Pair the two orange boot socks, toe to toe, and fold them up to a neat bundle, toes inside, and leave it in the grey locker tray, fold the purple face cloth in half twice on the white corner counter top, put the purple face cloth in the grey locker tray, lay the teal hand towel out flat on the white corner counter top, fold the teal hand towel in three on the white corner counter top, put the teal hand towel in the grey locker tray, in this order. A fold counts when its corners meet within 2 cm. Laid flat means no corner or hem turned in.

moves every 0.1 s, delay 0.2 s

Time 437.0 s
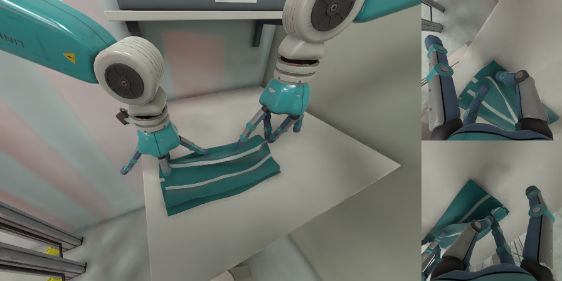C542 R534553312500600500533500406000t500495625i576500621m500505627r425500622e602475300 L474569305498600505470494595023t500519622i593500611m500483622r406500611e413480290 E494542

Lt500504502i503500497m500494503
Lt500499502i504500497m500500502r497500497
Lt500499502m500500503
Lt500496501m500503501
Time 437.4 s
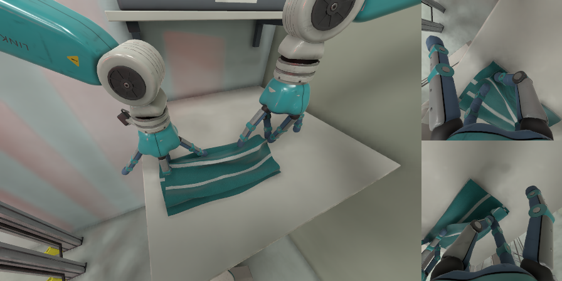C542 R534553312500600500533500406000t500495625i576500621m500505627r425500622e602475300 L474569305498600505470495595017t500516622i592500612m500486621r408500612e414480290 E494542

Lt500495500m500505500
Lt500495500m500506500
Lt500494500m500506500
Lt500495500m500506500
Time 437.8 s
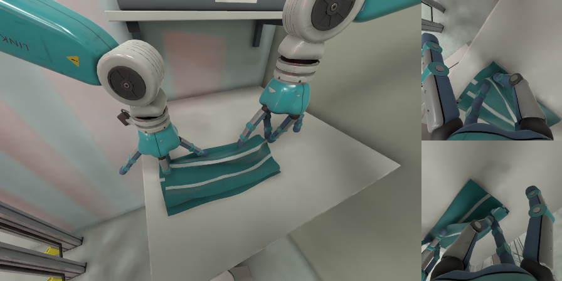C542 R534553312500600500533500406000t500495625i576500621m500505627r425500622e602475300 L474569305498600505470495595011t500512623i596500609m500488623r407500612e414480290 E494542

Lt500495500m500506500
Lt500494500m500507502
Lm500508501
Lt500493499m500509499
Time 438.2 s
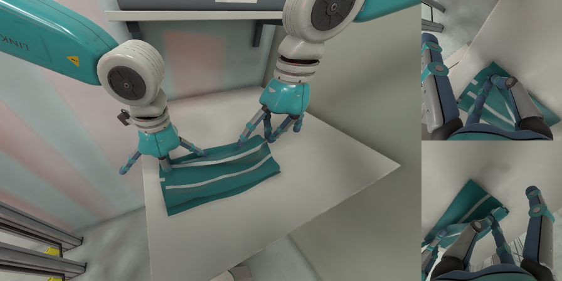C542 R534553312500600500533500406000t500495625i576500621m500505627r425500622e602475300 L474569305498600505470495595001t500507624i596500608m500493625r407500612e414480290 E494542

Lt500492495i499500501m500515493
Lt500481487i497500503m500532480r499500499
Lt500472478i495500504m500545463r501500501
Lt500472477i494500505m500546458r504500503
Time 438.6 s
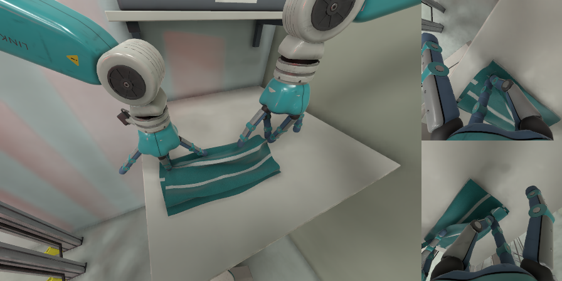C542 R534553312500600500533500406000t500495625i576500621m500505627r425500622e602475300 L474569305498600505470495595000t500504624i596500609m500495627r408500612e413480290 E494542

Li495500504m500544459r504500503
Li495500504r504500503
Lt500475479i495500504r505500503
Li495500504
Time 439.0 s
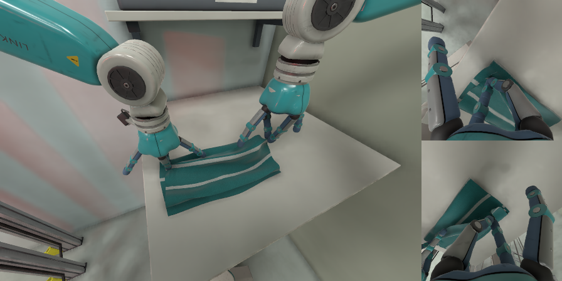C542 R534553312500600500533500406000t500495625i576500621m500505627r425500622e602475300 L474569305498600505470495595000t500501622i590500614m500497627r412500615e413480290 E494542

Li497500502
Lr504500502
R500499500 Li499500500r505500503
R499502504 L500497498i498500501r505500503
R498505508 L499495498i497500502r504500502
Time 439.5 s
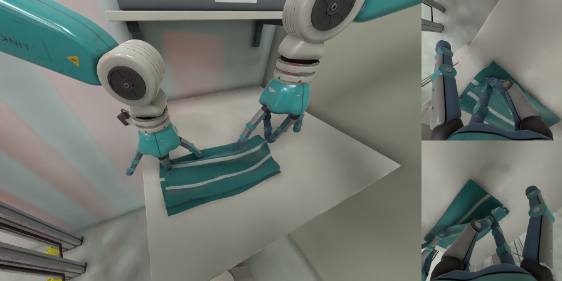C542 R534553312500600500533500406000t500495625i576500621m500505627r425500622e602475300 L474569305498600505470495595000t500501623i585500618m500496627r417500618e414480290 E494542

R497507510 L498493498i496500502
R497507510 L498493497
R497506510 L499493497i499500501r502500500
R497505510 L499494498i498500501r502500501
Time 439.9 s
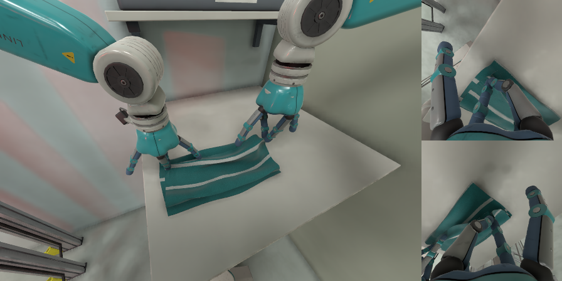C542 R533555315500600500533500406000t500495625i576500621m500505627r425500622e600476301 L474568304498600505470495595000t500501623i582500619m500496627r422500621e413479290 E494542

R499503506 Li498500501
L500498499i501500499
R500499499 Lt500501501i504500497m500503497r494500497
Li509500494m500502496r488500493
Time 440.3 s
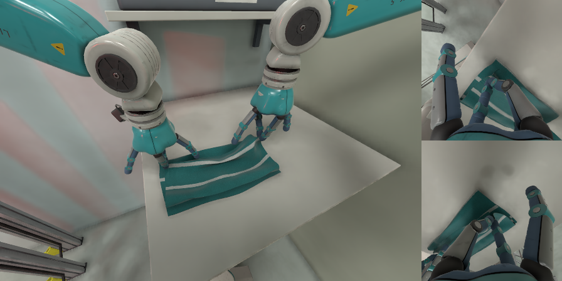C542 R532557319500600500533500406000t500495625i576500621m500505627r425500622e598478301 L473566304498600505470495595000t500501623i579500621m500496627r424500622e412478290 E494542

Lt500501500i511500493m500503495r486500491
Lt500500499i510500493m500506495r488500492
Lt500499499i506500496m500508495
Lt500500499i502500498m500507496
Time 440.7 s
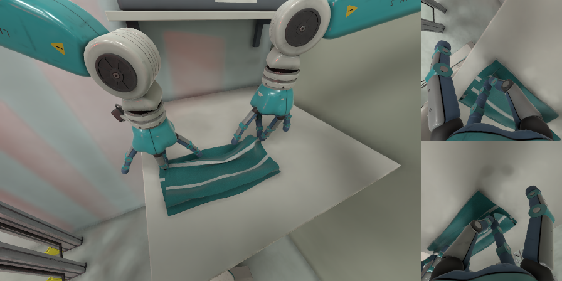C542 R532558319500600500533500406000t500495625i576500621m500505627r425500622e598478301 L474566304498600505470495595000t500502623i587500616m500493626r415500617e412478290 E494542

Lm500508495r499500500
hold
Lt500499499i498500501m500509495r502500501
Li497500502r501500501
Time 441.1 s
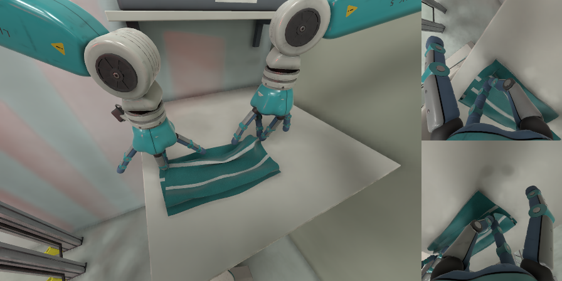C542 R532558319500600500533500406000t500495625i576500621m500505627r425500622e598478301 L474566304498600505470495595000t500501621i592500612m500493625r407500611e412478290 E494542

Lt500503501i499500501m500504497r498500498
L501499499t500512502i503500498m500494498
L502499500t500518502i505500496m500486499
Lt500517501i505500496m500485500r496500497
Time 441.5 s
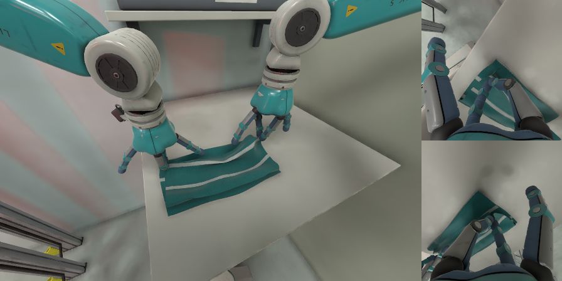C542 R532558319500600500533500406000t500495625i576500621m500505627r425500622e598478301 L474566304498600505470495595000t500503621i590500613m500493625r410500614e412478290 E494542

L501500500t500510500i504500497m500489500
L501500499m500495500
L502500499t500501500r497500497
L502500500r497500497
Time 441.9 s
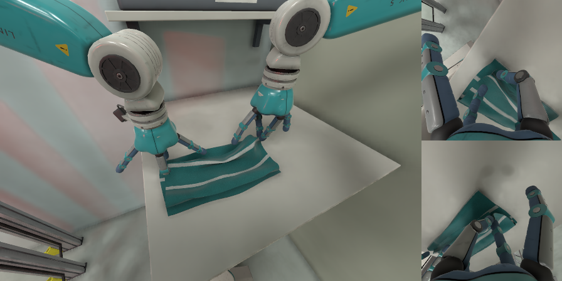C542 R532558319500600500533500406000t500495625i576500621m500505627r425500622e598478301 L474567304498600505470495595028t500521623i596500609m500480623r407500612e412478290 E494542

L501503500t500499500r497500497
L500505500m500501500
L500507500
L500507500
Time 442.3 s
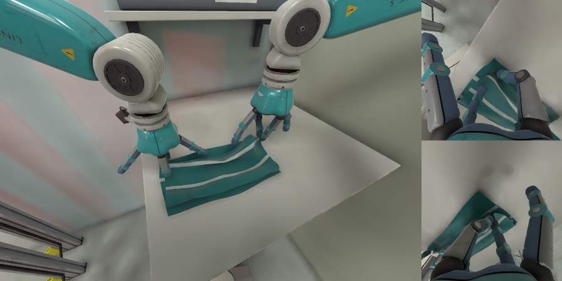C542 R532558319500600500533500406000t500495625i576500621m500505627r425500622e598478301 L475568304498600505470495595029t500521623i596500608m500479623r407500611e413479290 E494542

L500505500
hold
hold
Lt500499501m500503500
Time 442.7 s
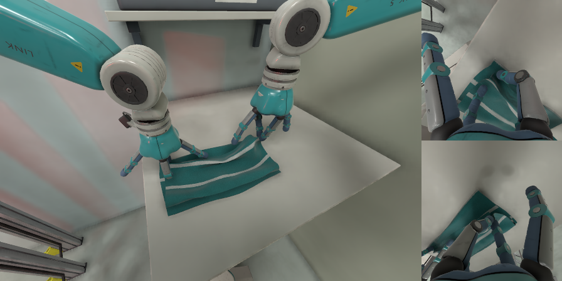C542 R532558319500600500533500406000t500495625i576500621m500505627r425500622e598478301 L475571304498600505470495595027t500520623i596500608m500480623r407500611e414481290 E494542

Lt500496501m500505500
Lm500505500
Lt500494500m500506500
Lt500494500m500506500
Lt500494500m500506500
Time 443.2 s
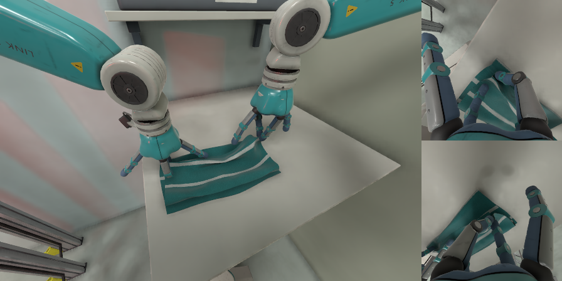C542 R532558319500600500533500406000t500495625i576500621m500505627r425500622e598478301 L475571304498600505470495595020t500517624i596500608m500484623r407500611e414481290 E494542

Lt500494500m500506500
Lt500494499m500506499
Lt500494499m500506499
Lt500494500m500506500
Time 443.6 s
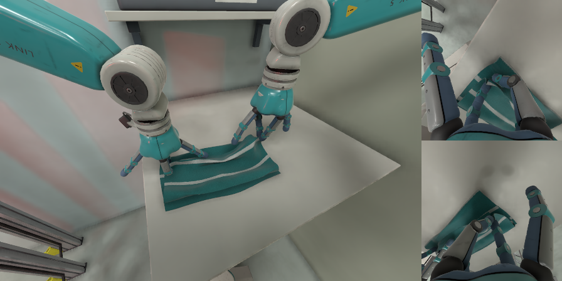C542 R532558319500600500533500406000t500495625i576500621m500505627r425500622e598478301 L475571304498600505470495595006t500510624i596500608m500490624r406500611e414481290 E494542

Lt500495500m500506501
Lt500493499m500508501
L500499499t500492496m500510495r498500498
Lt500480488i498500502m500526483r499500500
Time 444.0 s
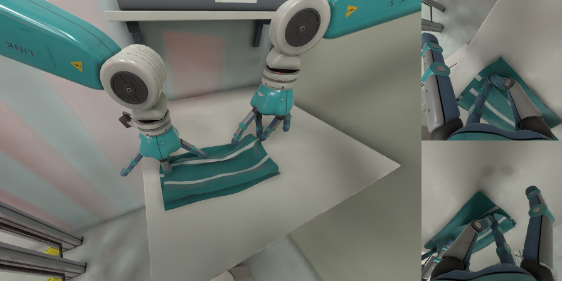C542 R532558319500600500533500406000t500495625i576500621m500505627r425500622e598478301 L475571304498600505470495595001t500507625i596500608m500493626r406500611e414481290 E494542

Lt500470478i495500504m500540468r502500502
Lt500467474i493500505m500544461r505500504
Li494500504r505500504
Li495500504m500543460r506500504
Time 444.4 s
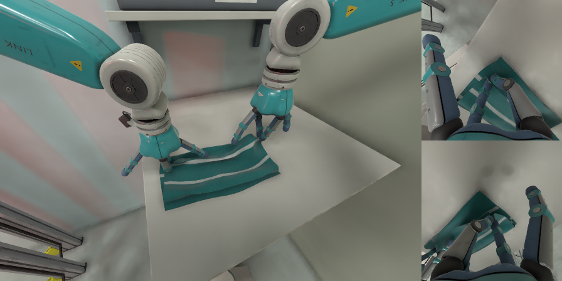C542 R532558319500600500533500406000t500495625i576500621m500505627r425500622e598478301 L475570304498600505470495595000t500507626i593500611m500494626r407500612e414481290 E494542

Li494500504r505500503
Lr504500503
Li494500504r506500503
L500499499i494500503r505500503
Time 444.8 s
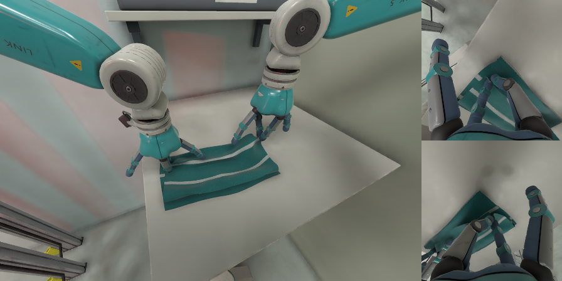C542 R532558319500600500533500406000t500495625i576500621m500505627r425500622e598478301 L475570304498600505470495595000t500507626i586500616m500495627r414500617e414481290 E494542

Li494500503r503500502
Lr504500502
Li496500502r502500501
hold
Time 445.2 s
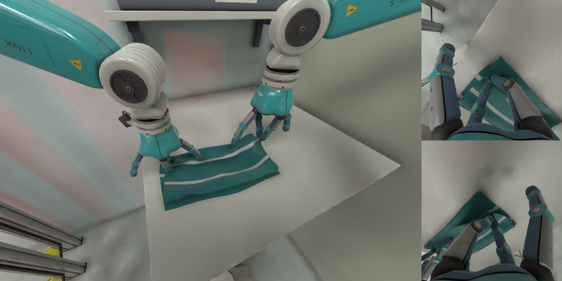C542 R532558319500600500533500406000t500495625i576500621m500505627r425500622e598478301 L475570304498600505470495595000t500507626i579500620m500495627r419500620e414481290 E494542

Lr501500500
hold
Lr502500501
Lr503500501
L500497499
L499494498
L498492497
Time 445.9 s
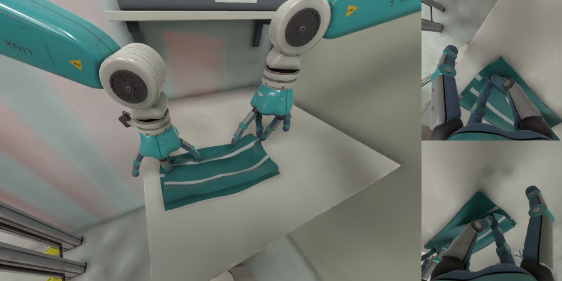C542 R532558319500600500533500406000t500495625i576500621m500505627r425500622e598478301 L475570304498600505470495595000t500507626i576500622m500495627r424500621e414481290 E494542

L498492497
L499494498
hold
hold
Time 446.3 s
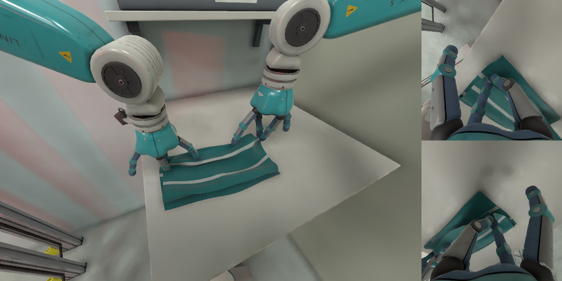C542 R532558319500600500533500406000t500495625i576500621m500505627r425500622e598478301 L474568303498600505470495595000t500507626i576500622m500495627r425500622e413479290 E494542

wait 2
R500501501 L499496498504500502500
R500504504 L498494496508500503500
R500506505 L498494494509500504500
R500506504 L497495494509500504500
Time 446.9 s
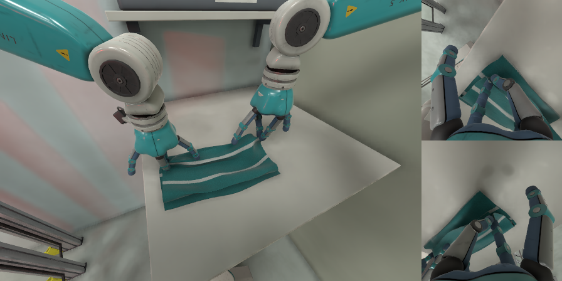C542 R532558320500600500533500406000t500495625i576500621m500505627r425500622e598478301 L474567303497600507470492595000t500507626i576500622m500495627r425500622e413479290 E494542

R500505504 L498494495510500504500
R500504504 L498494496509500504500
R500502502 L499496497505500503500
L500498498
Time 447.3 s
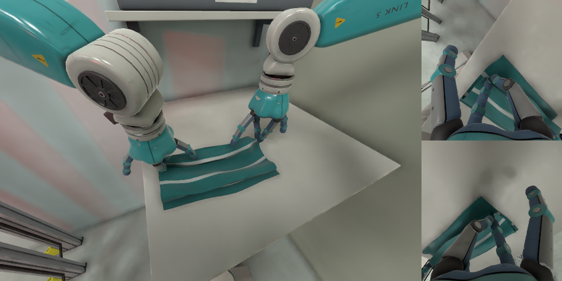C542 R532561322500600500533500406000t500495625i576500621m500505627r425500622e597480302 L473565302492597521471477593000t500507626i576500622m500495627r425500622e414477290 E494542

hold
hold
hold
hold
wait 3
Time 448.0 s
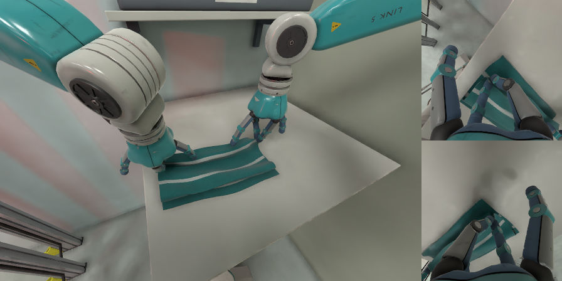C542 R532562323500600500533500406000t500495625i576500621m500505627r425500622e596481302 L472564301489596525472473592000t500507626i576500622m500495627r425500622e415477291 E494542

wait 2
Lt500474480i503500499m500536469r497500499
Lt500496493i511500494m500513487r490500495
Lt500517498i514500492m500485496r483500490
Lt500519499i516500489m500473499r485500490
Lt500523500i512500491m500471499r489500492
Lt500511499i505500496m500484500r493500494
Lt500503499i503500497m500495499
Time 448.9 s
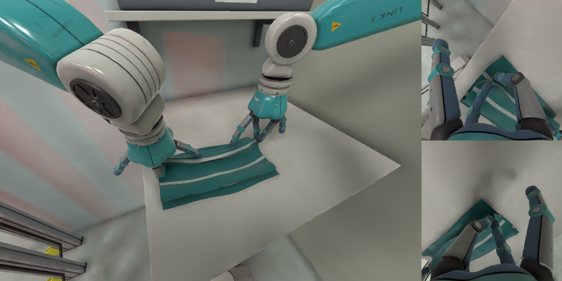C542 R532562323500600500533500406000t500495625i576500621m500505627r425500622e596481302 L472564301489596525472473592019t500519623i590500614m500486623r411500614e415477291 E494542

Lt500499500
hold
Li503500497
hold
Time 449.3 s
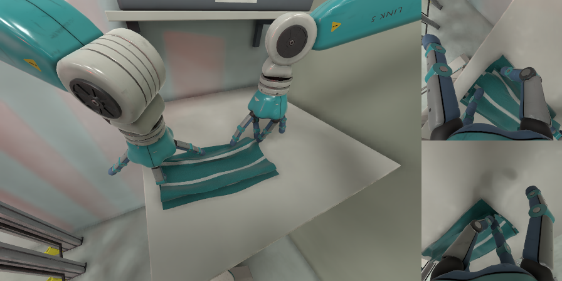C542 R532562323500600500533500406000t500495625i576500621m500505627r425500622e596481302 L472564301489596525472473592045t500529623i594500611m500470623r404500608e415477291 E494542

Li503500497
Li503500497
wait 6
R500496495
R500494490
R500493488
R500494488
R501497489
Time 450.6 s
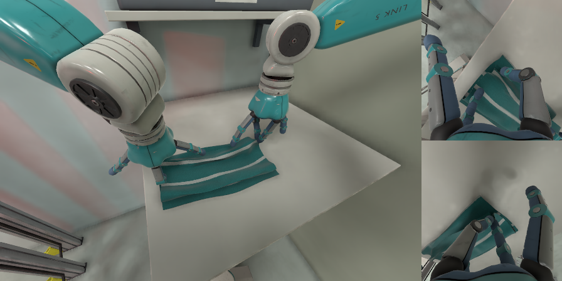C542 R532561321500600500533500406000t500495625i576500621m500505627r425500622e597480301 L472564301489596525472473592045t500529623i594500611m500470623r404500608e415477291 E494542

R502501492
R502506498
R500508504
R500510507
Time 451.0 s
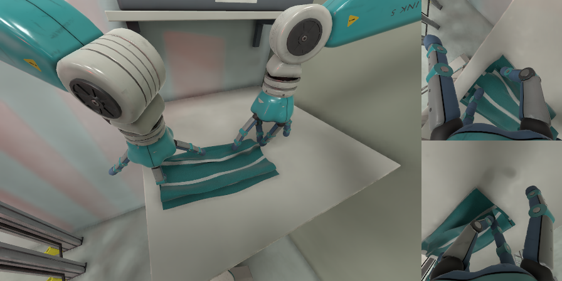C542 R533560317500600500533500406000t500495625i576500621m500504627r425500622e599480301 L472564301489596525472473592045t500529623i594500611m500470623r404500608e415477291 E494542

R499508507
R499508506
R499507506m500454458
R499507506
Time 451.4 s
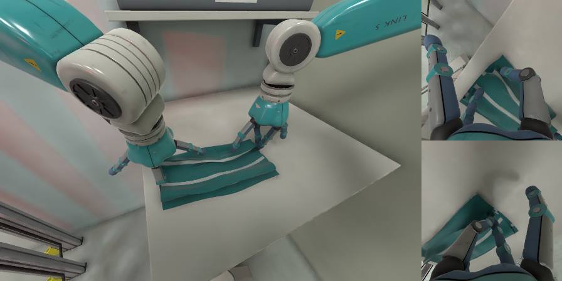C542 R532564319500600500533500406000t500497624i575500621m500505627r425500622e597483301 L472564301489596525472473592045t500529623i594500611m500470623r404500608e415477291 E494542

R499507505
R499504502
hold
hold
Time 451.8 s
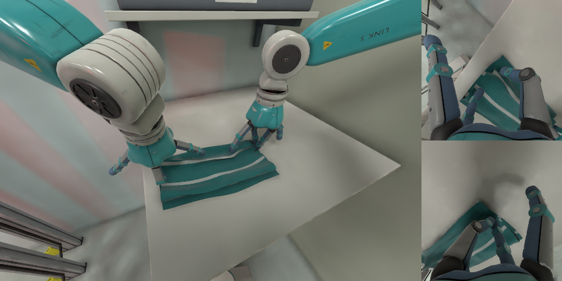C542 R532568322500600500533500406000t500497624i575500621m500505627r425500622e595485301 L472564301489596525472473592045t500529623i594500611m500470623r404500608e415477291 E494542

R500491496e500491502
R500484494e502488502
R500481492
R500482491
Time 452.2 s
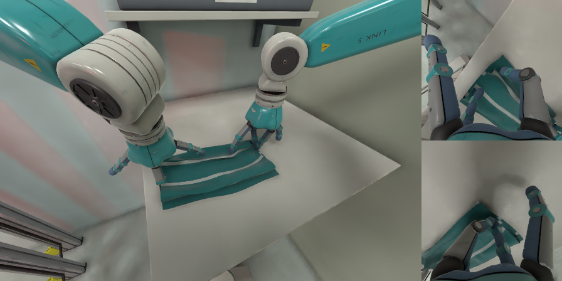C542 R532567322500600500533500406000t500497624i575500621m500505627r425500622e595484301 L472564301489596525472473592045t500529623i594500611m500470623r404500608e415477291 E494542

R500481490
R499481488
R500483486
R501485485
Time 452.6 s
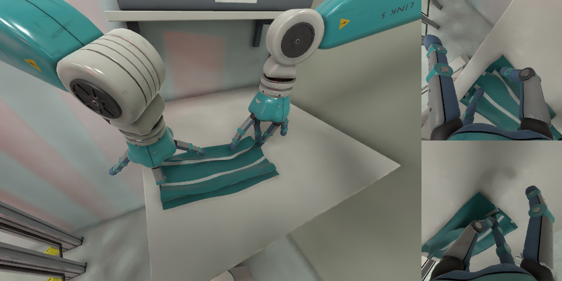C542 R532560318500600500533500406000t500497624i575500621m500505627r425500622e597479302 L472564301489596525472473592045t500529623i594500611m500470623r404500608e415477291 E494542

R502488485
R502493487
R502500497
R501505507
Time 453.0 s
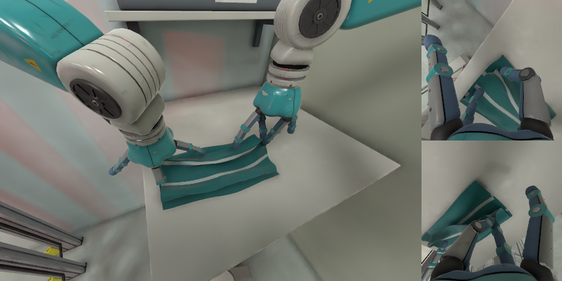C542 R532554312500600500533500406000t500497624i575500621m500505627r425500622e600476301 L472564301489596525472473592045t500529623i594500611m500470623r404500608e415477291 E494542

R500507512
R500508512
R501509511
R502509509
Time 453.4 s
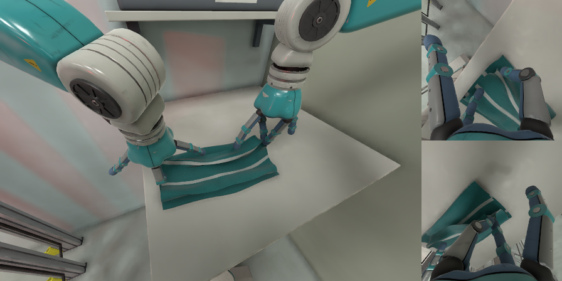C542 R532556314500600500533500406000t500497624i575500621m500505627r425500622e599477301 L472564301489596525472473592045t500529623i594500611m500470623r404500608e415477291 E494542

R502509509
R501508508
R501504504
hold
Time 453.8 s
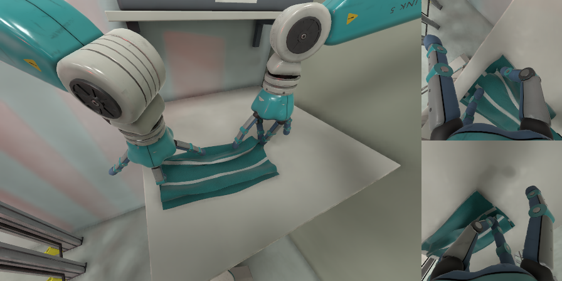C542 R533560319500600500533500406000t500497624i575500621m500505627r425500622e598480301 L472564301489596525472473592045t500529623i594500611m500470623r404500608e415477291 E494542

hold
R500499499
hold
R500499500499500499500
R499499502493500496500
